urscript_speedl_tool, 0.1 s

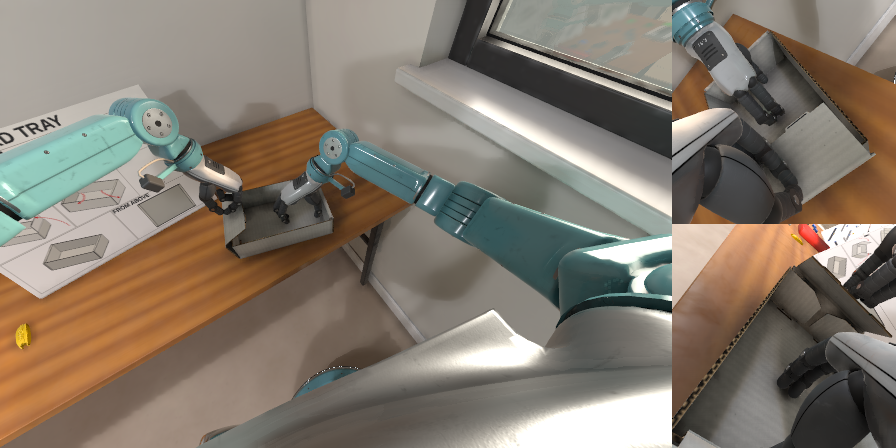R -93 511 384, -1 100 0, -98 -1 -20, 65, tips 16 5 124, 21 85 125, 5 85 125. L -257 431 339, -31 94 -14, -86 -34 -38, 0, tips 17 -42 120, 18 -54 121, 6 -43 69. Base. Camera 527, 0 82 57, 100 0 0

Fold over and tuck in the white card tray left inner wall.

speedl(in_tool([0.000, 0.000, 0.000, 0.00, 0.00, 0.00]), a=5) # right
rq_move(84) # right
set_thumb([0.000, 0.000, 0.000]) # right
set_index([0.000, 0.000, 0.000]) # right
set_middle([0.000, 0.000, 0.000]) # right
speedl(in_tool([0.005, -0.054, 0.034, -0.01, 0.00, 0.09]), a=5) # left
rq_move(213) # left
set_thumb([-0.008, 0.084, 0.024]) # left
set_index([-0.012, -0.091, 0.023]) # left
set_middle([0.000, -0.005, 0.025]) # left
set_base([0.000, 0.000, 0.00])
